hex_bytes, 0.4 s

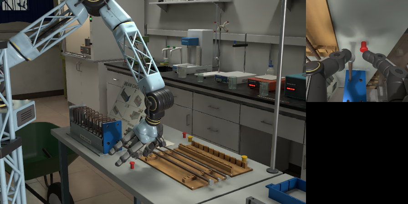R -50 554 1461, -26 89 39, -83 0 -56, 21, tips 0 -23 176, 30 124 157, 0 21 178, -30 125 157. Base. Camera 621, 0 23 97, 100 0 0

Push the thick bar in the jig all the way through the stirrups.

68180F969800800800DD6800800800800800800800800800800800800800800800
